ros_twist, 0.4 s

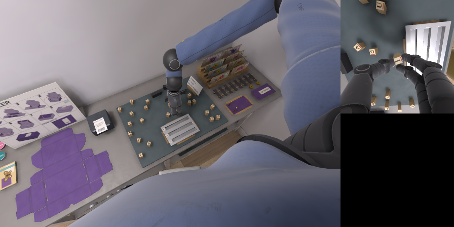R 563 -200 103, 1 -1 -100, -100 -2 -1, 7, tips 0 -16 176, 15 19 178, -15 8 176. Head -19 60. Camera 119 -29 906, 46 -16 -87, -33 -95 0

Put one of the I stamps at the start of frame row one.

twist: {linear: {x: -0.140, y: 0.145, z: -0.040}, angular: {x: -0.01, y: -0.01, z: -0.43}}
gripper: {position: 0.000}
thumb: {thumb_x: 0.000, thumb_y: 0.000, thumb_z: 0.000}
index: {index_x: 0.000, index_y: 0.000, index_z: 0.000}
middle: {middle_x: 0.000, middle_y: 0.000, middle_z: 0.000}
head: {pan: 0.00, tilt: 0.00}
